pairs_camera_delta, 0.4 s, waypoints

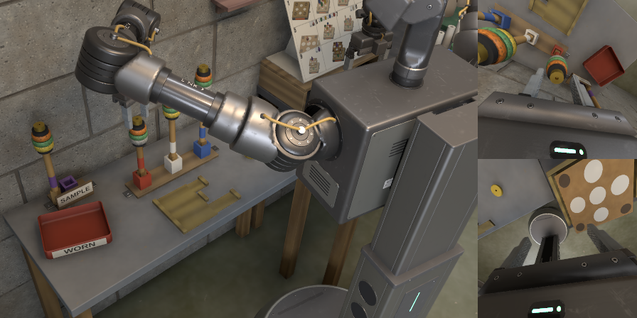R 350 -248 1493, -6 74 68, 87 -29 39, 110. L -266 -107 1387, -6 74 67, -54 54 -64, 52. Base. Camera 1850, 6 -73 -68

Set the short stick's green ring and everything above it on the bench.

R: position x=+0 y=+0 z=+0 rotation rx=+0.1 ry=+0.0 rz=+0.0 | L: position x=+0 y=+2 z=+2 rotation rx=+0.0 ry=+0.4 rz=+0.7 grip=+20 | base forward=+0 left=+0 turn_left=+0.0
